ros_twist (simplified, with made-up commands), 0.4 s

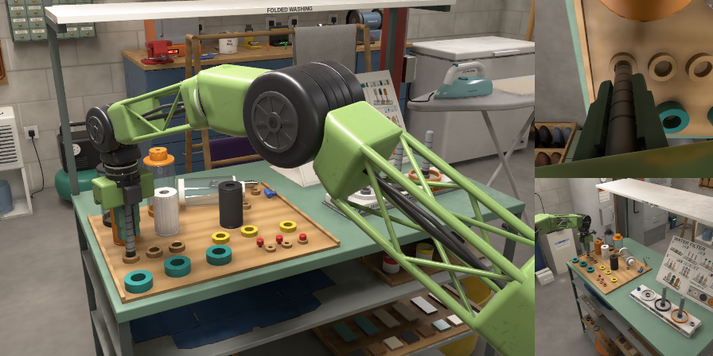R 1060 360 60, 0 0 -100, 23 -97 0, 19. Base. Camera 59 569 592, 82 -43 -38, -47 -88 0

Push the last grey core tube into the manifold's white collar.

twist: {linear: {x: -0.003, y: -0.097, z: 0.085}, angular: {x: -0.01, y: 0.02, z: -0.06}}
gripper: {position: 0.000}
cmd_vel: {linear: {x: 0.000, y: 0.000}, angular: {z: 0.000}}
